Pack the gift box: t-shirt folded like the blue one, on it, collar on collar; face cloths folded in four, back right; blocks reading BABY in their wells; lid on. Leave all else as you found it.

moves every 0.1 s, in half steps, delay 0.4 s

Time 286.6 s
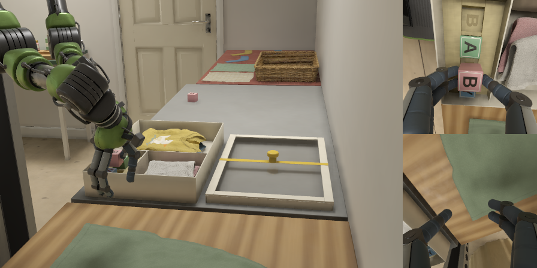C519 R449607482500600500445500417061t500461645i512538646m488539646e382541532 L434618555500600500597500478033t500525645i512475647m488476646e384552639

L499508503
hold
hold
hold
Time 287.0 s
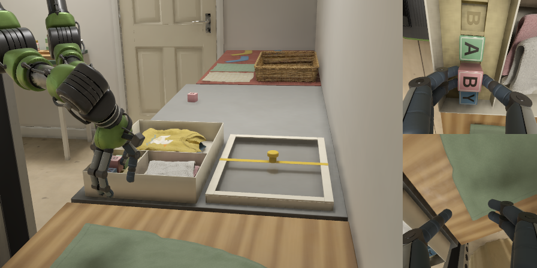C519 R449607482500600500445500417061t500461645i512538646m488539646e382541532 L433624555500600501597500477033t500525645i512475647m488476646e384552638

L496502502
L498504501
L498506501
L498508501
L497508503
L497508503
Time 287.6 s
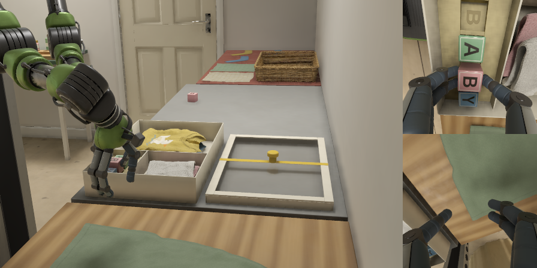C519 R449607482500600500445500417061t500461645i512538646m488539646e382541532 L433625555500600500597500477033t500525645i512475647m488476646e384551638

L497508503
L499508503
hold
L499502503
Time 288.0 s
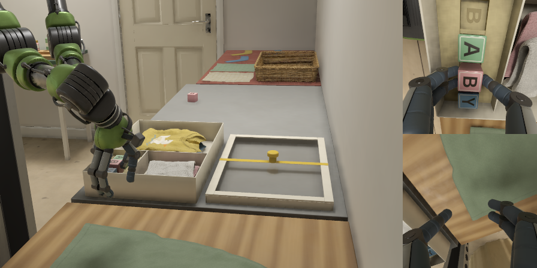C519 R449607482500600500445500417061t500461645i512538646m488539646e382541532 L433626555500600500597500477033t500525645i512475647m488476646e384551637

hold
hold
Lt500494499i500506499m500505499
Lt500499500i500500501m500500501
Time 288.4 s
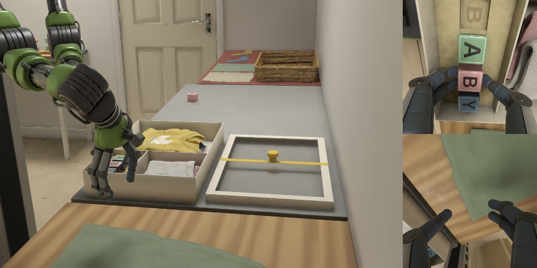C519 R449607482500600500445500417061t500461645i512538646m488539646e382541532 L433627555500600500597500477033t500525645i512475647m488476646e384551637

Lt500501500i500498500m500498500
Lt500503500i500497500m500497500
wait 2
Li500499500
Lt500501500m500499500
Lt500503500i500497500m500496500
Lt500503500
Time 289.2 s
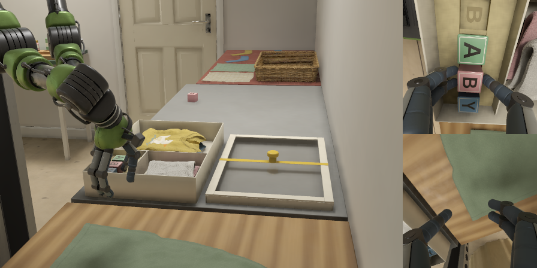C519 R449607482500600500445500417061t500461645i512538646m488539646e382541532 L433628555500600500597500477039t500529645i512472647m488473646e384551637

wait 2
L499490503t500502500i500498499m500497500
L497478503
L497464503t500502500i500498500m500496500
L498456501m500496500
